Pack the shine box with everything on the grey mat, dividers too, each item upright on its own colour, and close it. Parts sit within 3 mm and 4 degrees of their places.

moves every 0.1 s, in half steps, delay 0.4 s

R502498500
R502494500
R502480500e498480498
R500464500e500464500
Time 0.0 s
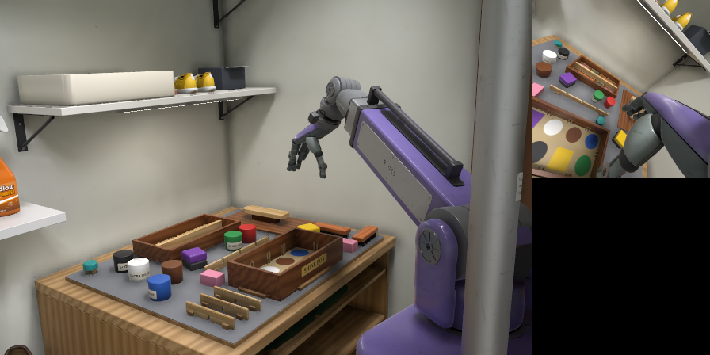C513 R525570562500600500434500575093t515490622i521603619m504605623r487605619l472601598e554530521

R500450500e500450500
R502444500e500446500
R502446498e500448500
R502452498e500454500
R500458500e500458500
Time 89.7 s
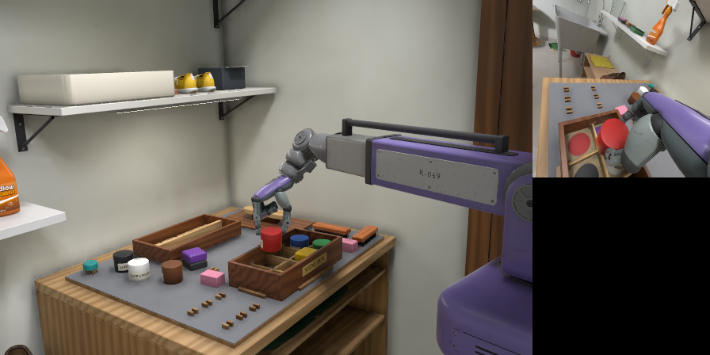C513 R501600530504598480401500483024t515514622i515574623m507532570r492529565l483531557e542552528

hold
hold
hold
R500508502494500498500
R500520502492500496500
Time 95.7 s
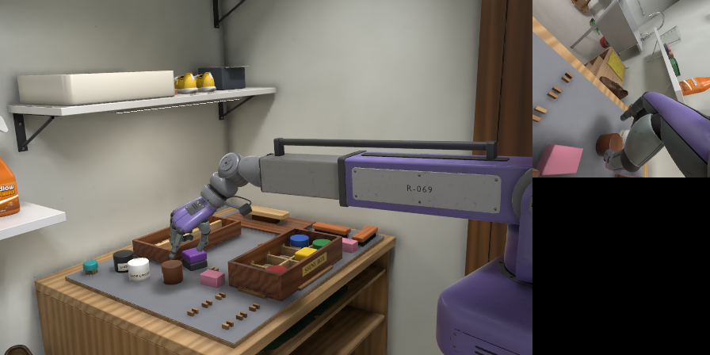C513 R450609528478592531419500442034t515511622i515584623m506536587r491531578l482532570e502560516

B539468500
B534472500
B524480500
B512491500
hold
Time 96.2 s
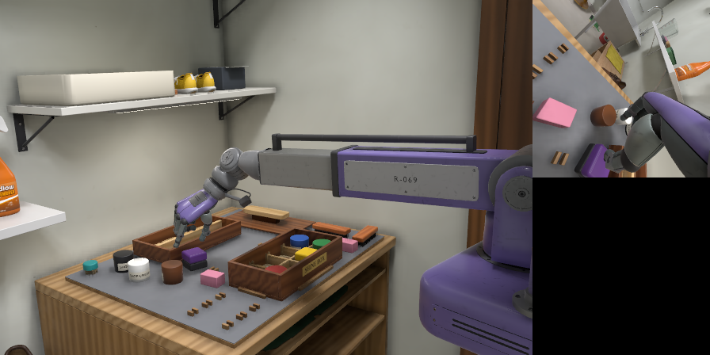C513 R449609552478592532419500442034t515511622i515584623m506536587r491531578l482532570e501560539

hold
hold
hold
hold
hold
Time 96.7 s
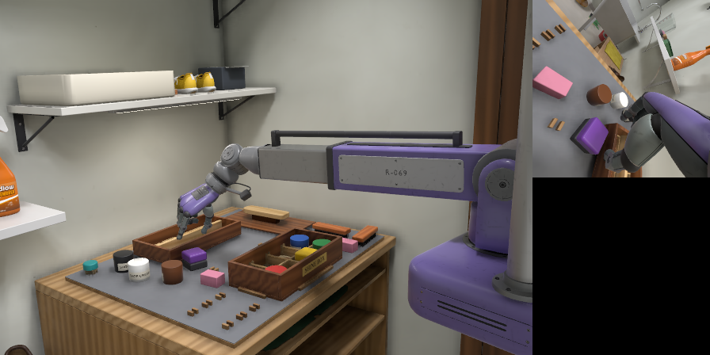C513 R449609559478592532419500442034t515511622i515584623m506536587r491531578l482532570e501560547

R504508500t500499500i500502500
R504518500t500496500i500504500
R506526500
R506530500
R504536500
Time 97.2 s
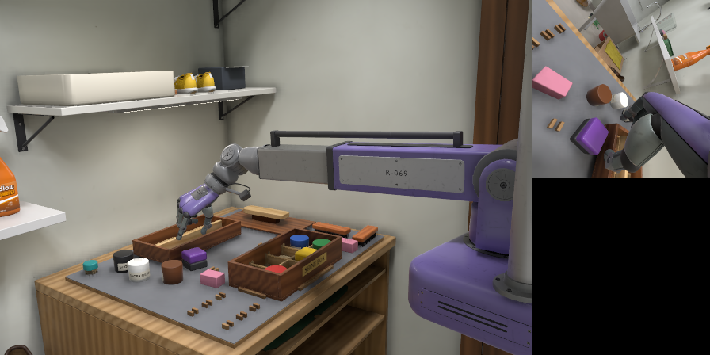C513 R449610560478592532419500442034t515511622i515584623m506536587r491531578l482532570e501561548

R504540500i500501500
R504538500
R504528500
R502514500
hold
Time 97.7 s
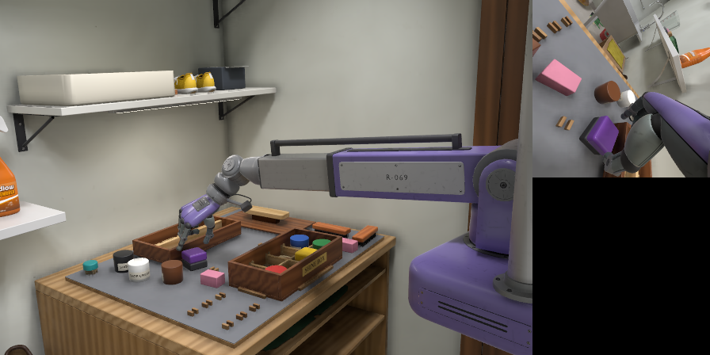C513 R449619560478592532419500442039t515507622i515587622m506536587r491531578l482532570e501568548

hold
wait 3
R504496502
hold
R504496500500500502500
hold
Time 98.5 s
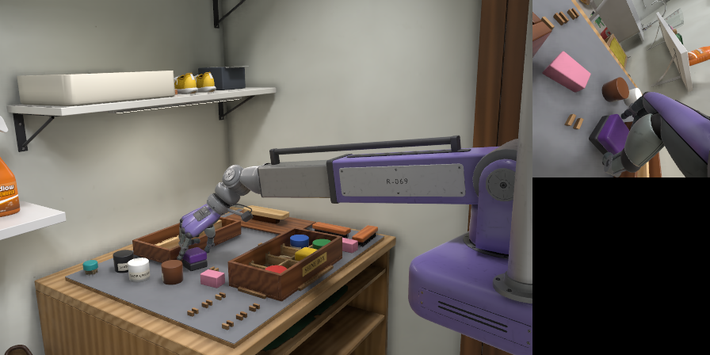C513 R449623560478592532419500442040t515507622i515588622m506536587r491531578l482532570e501572548

hold
hold
Rt500503500i500497501
Rt500507500i500493501
Rt500510500i500490501
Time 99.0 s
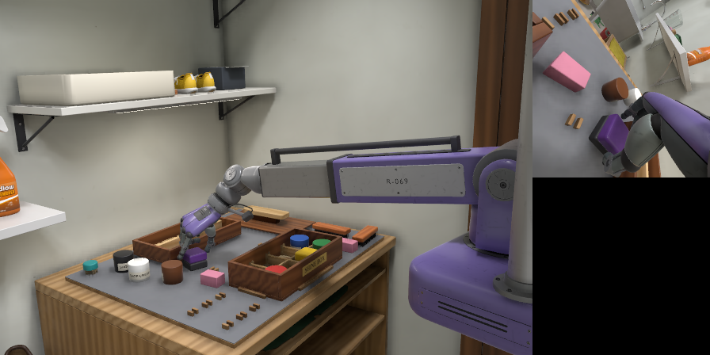C513 R449623560477592532419500442040t515507622i515588622m506536587r491531578l482532570e502572548

Rt500509499i500489500
Ri500491500
Rt500496500i500502500
Rt501502499i501499500m500499497r500499497l501500499
Rt501507499i501494500m500498496r500499496l501499496
R502490500t501511498i501488499m500498496l502499496
R502476500t500511499i500488499m500498496r500499496l502499496
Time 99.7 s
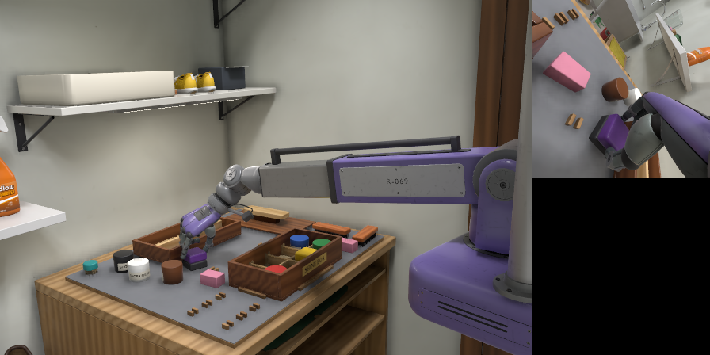C513 R449623560477592532419500442028t515514622i515578623m506536587r491531578l482532570e502572548

R512456496500498500500m500498496r500499496l501499496
R527440485500492500500t501513498i501488499m500499496r500499496l501499496
R547434470500488500500t501514498i501488499m500499496r500499496l501499496
R564442459500484500500i501487499m500499496r500499496l501500496
R576450451500482500500m500499496r500499496
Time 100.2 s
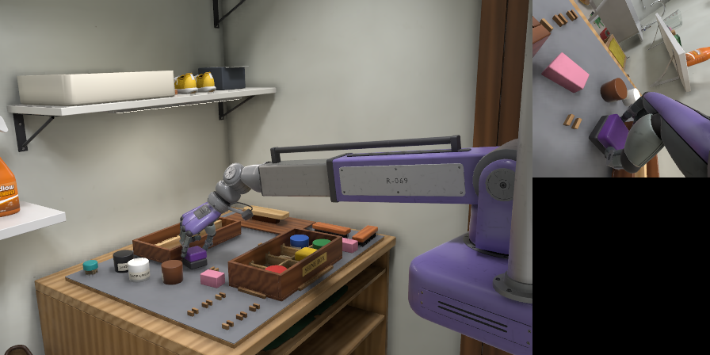C513 R450620560477592532419500442025t515515622i515576623m506534582r491530575l483531565e502568547

R582460449500482500500m500499496r500499496
R584468446500482500500m501499496r500499496l500500498
R586474446498480500500
R588480444498480498500t500512498m500500497r500500496l500501499
R586488444500482498500
